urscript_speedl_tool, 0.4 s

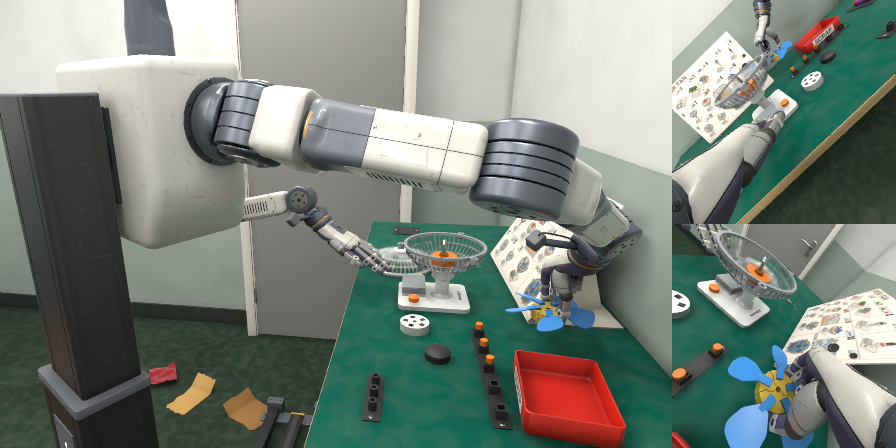R 412 409 784, -1 100 0, 4 0 100, 34, tips 15 14 124, 14 80 125, 6 45 63, -10 43 56, -22 42 51. L 22 449 1052, 8 100 -3, -94 9 33, 29, tips 56 -104 74, 26 -141 100, 4 -153 102, -18 -145 97, -40 -122 85. Base. Camera 1356, 0 29 96, 100 1 0

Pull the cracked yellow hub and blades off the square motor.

speedl(in_tool([-0.004, -0.005, 0.108, -0.01, -0.01, 0.02]), a=5) # right
rq_move(206) # right
set_thumb([0.000, 0.000, 0.000]) # right
set_index([0.000, 0.000, 0.000]) # right
set_middle([0.000, 0.000, 0.000]) # right
set_ring([0.000, 0.000, 0.000]) # right
set_little([0.000, 0.000, 0.000]) # right
speedl(in_tool([0.000, 0.000, 0.000, 0.00, 0.00, 0.00]), a=5) # left
rq_move(178) # left
set_thumb([0.000, 0.000, 0.000]) # left
set_index([0.000, 0.000, 0.000]) # left
set_middle([0.000, 0.000, 0.000]) # left
set_ring([0.000, 0.000, 0.000]) # left
set_little([0.000, 0.000, 0.000]) # left
set_base([0.000, 0.000, 0.000])
